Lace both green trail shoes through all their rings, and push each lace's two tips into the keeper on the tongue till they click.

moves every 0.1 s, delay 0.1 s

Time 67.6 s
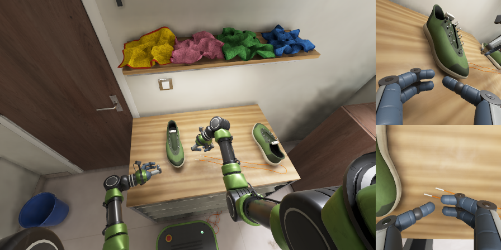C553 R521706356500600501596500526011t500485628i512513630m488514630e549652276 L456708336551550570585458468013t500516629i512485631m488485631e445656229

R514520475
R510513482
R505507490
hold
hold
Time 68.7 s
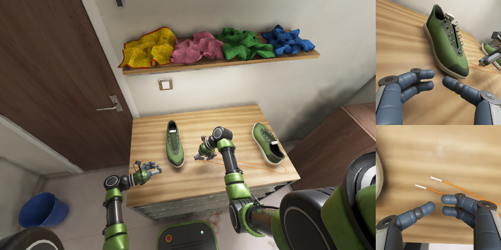C553 R524715349500600500596500530009t500487628i512512630m488513630e550654268 L457708336551550570585458468013t500516629i512485631m488485631e445656229

R491523500t500500501i500499500m500499500
R495519499t500503499i500497499m500497499
R498514499t500498502i500501501m500501501
R500511499
R500507499
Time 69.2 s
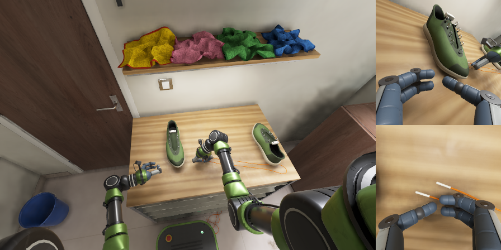C553 R522724349500600500595500532005t500488628i512511630m488511630e550654270 L457708336551550570585458468013t500516629i512485631m488485631e445656229

hold
hold
hold
Rt500503501i500496500m500496500
Rt500504501
Ri500495500m500496500
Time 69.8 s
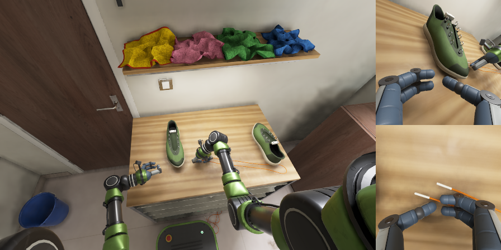C553 R521725349500600500595500532004t500489629i512510630m488510630e550654270 L457708336551550570585458468013t500516629i512485631m488485631e445656229

R501501499t500504501i500495501m500496501
Rt500500501i500500501m500500501
Rt500503499i500498499m500497499
Rt500508495i500494496m500493496
Rt500512492i500490494m500490494
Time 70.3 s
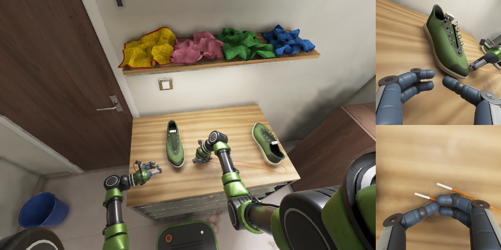C553 R521725349500600500595500532000t500494628i512506630m488506630e550654270 L457708336551550570585458468013t500516629i512485631m488485631e445656229

Rm500491495
Ri500492496
Rt500508494
hold
Rm500493496
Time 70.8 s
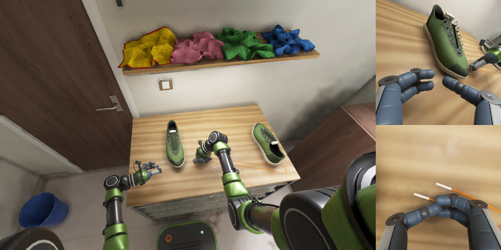C553 R522725349500600500595500532000t500497626i512503629m488502628e550654270 L457708336551550570585458468013t500516629i512485631m488485631e445656229

hold
hold
R500494499t500509494
R500488499
R500476500501499501500i500492495
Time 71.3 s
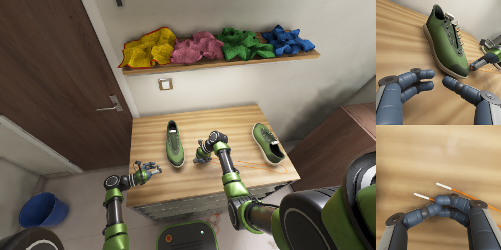C553 R522724349500600500595500532000t500497626i512503629m488502629e549654270 L457708336551550570585458468013t500516629i512485631m488485631e445656229

R499464500502497503500
R497447501503496506500
R494434502504494508500
R482430503507492512500
R467435504509489515500
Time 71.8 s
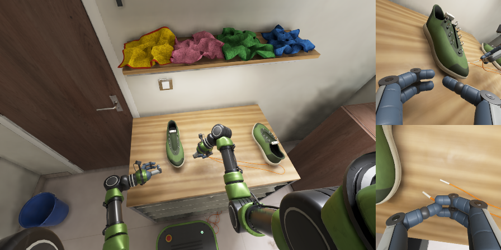C553 R520706350493600504593505536000t500498626i512503629m488502629e550654268 L457708336551550570585458468013t500516629i512485631m488485631e445656229

R449455504511487517500
R438476505512487517500
R442496506509491513500
R454507507506494508500
R472509506
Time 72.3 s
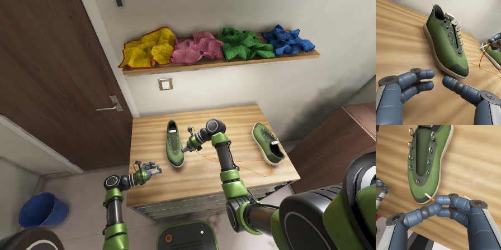C553 R499693353472595515584517552000t500498626i512503629m488502629e548654269 L457708336551550570585458468013t500516629i512485631m488485631e446656229

hold
hold
hold
hold
hold
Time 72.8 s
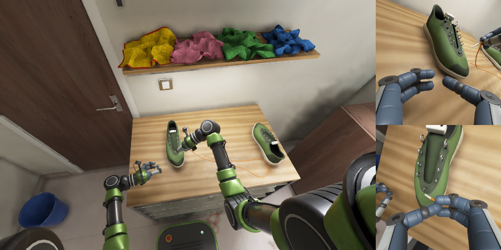C553 R494695354470594516583518553000t500498626i512503629m488502629e547654271 L457708336551550570585458468013t500516629i512485631m488485631e445656229

hold
R498505501500502500500
R495510503500504500500
R494513502
R494512501
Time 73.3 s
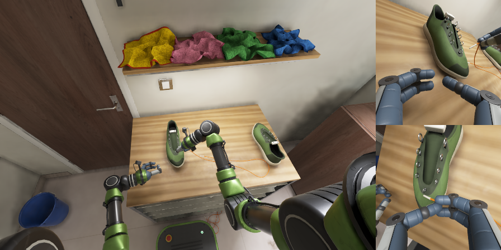C553 R493697355470594517584518551000t500498626i512503629m488502629e547654271 L457708336551550570585458468013t500516629i512485631m488485631e445656229

hold
R498504499
hold
hold
hold
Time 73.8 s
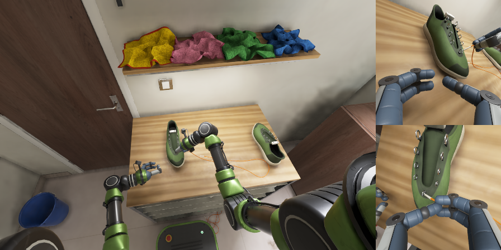C553 R492700355470594517585518550000t500498626i512503629m488502629e547654271 L457708336551550570585458468013t500516629i512485631m488485631e446656229

R499502499
R498504499
R497504499
R496504499
R495503498
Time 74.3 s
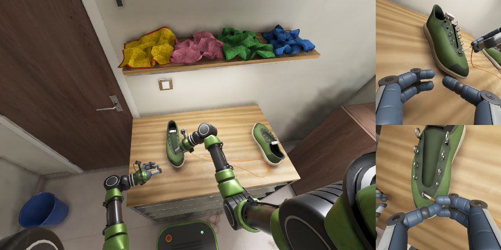C553 R491701355470594517585518550000t500498626i512503629m488502629e546654271 L457708336551550570585458468013t500516629i512485631m488485631e445656229

R495503498
R497502498
hold
hold
hold
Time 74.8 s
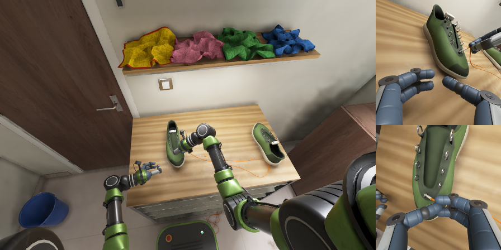C553 R490702355470594517585518550000t500498626i512503629m488502629e546654271 L457708336551550570585458468013t500516629i512485631m488485631e446656229

R499502499500500499500
R499504498501501497500
R498506498501501496500
R498506498501501494500
R496506498501501494500
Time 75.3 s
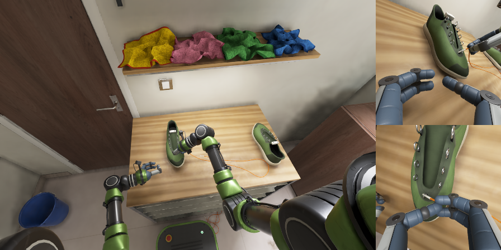C553 R489704355473595518585515550000t500498626i512503629m488502629e546654271 L457708336551550570585458468013t500516629i512485631m488485631e445656229

R493504498501501494500
R490502497501501494500
R489500497501500495500
R492500497
hold
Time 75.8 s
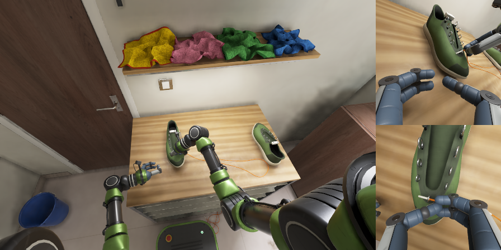C553 R486705354481596519587507549000t500498626i512503629m488502629e544653272 L457708336551550570585458468013t500516629i512485631m488485631e446656229

hold
R500499499
hold
hold
R501499499t500507496i500493496m500494497 Lt500499499i500501499m500501499
R501498499t500501499i500499498m500500499 Lt500497498i500503499m500503499
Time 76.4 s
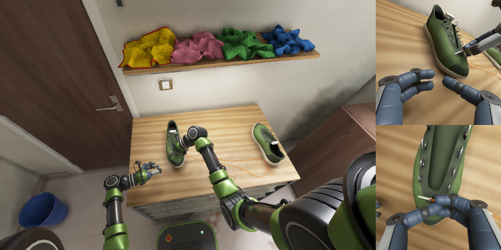C553 R486705354482596519587506549000t500498626i512503629m488502629e544653272 L457708336551550570585458468013t500516629i512485631m488485631e445656229

R502498498t500494502i500505501m500506501 Lt500499500i500501500m500501500
R502497498t500492503i500507501m500507501 Lt500498499i500502499m500502499
R503494498t500493503 Lt500501502i500500501m500500501
R503491498 L501499500499500501500t500501501
R504488498 L505496503496501506500t500501501
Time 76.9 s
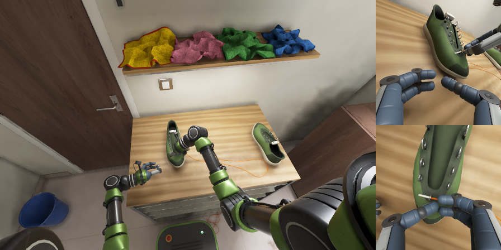C553 R486704354482596519587506549001t500491629i512509630m488508630e544653271 L457708336551550570585458468009t500514629i512487630m488487630e446656229

R507486499 L511493508491502512500
R516487501 L518489514485503519500
R527489504 L523486519480504525500
R535492506 L526483522477505528500
R538493507 L528481524475505530500
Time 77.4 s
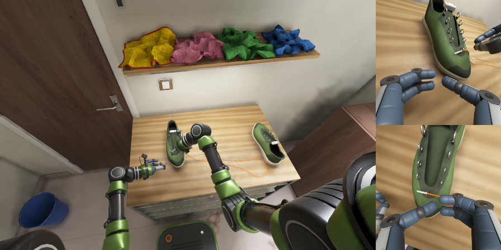C553 R491700354482596520587506549003t500489630i512510630m488510630e545654271 L461706340542568560591470470010t500514629i512487631m488487631e444656230

R536494507 L528482525474506529500
R532494505 L529484523474506527500
R521496503 L530490519480505521500
R511497501 L529495513486503514500
L521498506493502508500
